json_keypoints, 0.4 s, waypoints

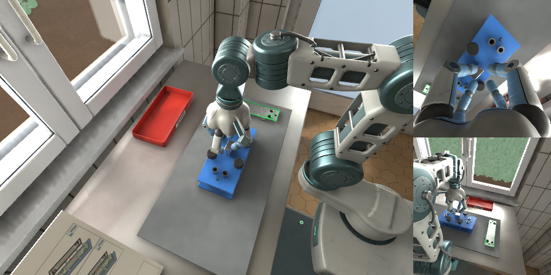R 501 36 1050, 0 0 -100, 100 -4 0, 35, tips 0 -27 158, 27 0 157, 0 27 157, -27 0 157. Base. Camera 380 379 1570, 27 -52 -81, -89 -45 -2
{"arm": {"points": [500.7, 36.0, 1169.8, 473.1, 37.2, 1049.9, 527.9, 34.8, 1049.8], "thumb": [0.0, -27.0, 157.6], "index": [27.4, 0.0, 157.2], "middle": [0.0, 26.9, 157.3], "ring": [-27.5, 0.0, 157.0]}, "base": [0.0, 0.0, 0.000]}

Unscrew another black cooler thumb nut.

{"arm": {"points": [518.1, 54.5, 1169.8, 503.6, 77.8, 1049.7, 533.1, 30.8, 1049.9], "thumb": [0.0, -26.8, 156.8], "index": [26.8, 0.0, 157.0], "middle": [0.0, 26.6, 156.7], "ring": [-27.2, 0.0, 157.0]}, "base": [0.1, 0.0, 0.000]}
